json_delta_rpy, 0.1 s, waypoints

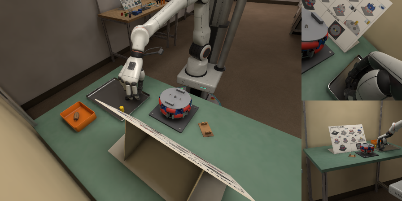R 623 -153 28, 0 0 -100, 99 13 0, 12, tips 23 51 176, 34 84 177, 9 86 177, -14 57 88, -30 57 79. Camera 1068 231 555, -59 -40 -71, -52 85 -5

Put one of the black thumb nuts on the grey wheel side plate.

{"arm": {"position": {"x": -0.1, "y": -0.6, "z": 13.2}, "grip": 0.00, "thumb": {"thumb_x": -0.6, "thumb_y": 14.2, "thumb_z": -5.0}, "index": {"index_x": -1.3, "index_y": -6.7, "index_z": -2.1}, "middle": {"middle_x": 0.0, "middle_y": -8.7, "middle_z": -3.4}, "ring": {"ring_x": 0.0, "ring_y": 1.0, "ring_z": -4.0}, "little": {"little_x": 0.0, "little_y": 1.0, "little_z": -3.0}}}
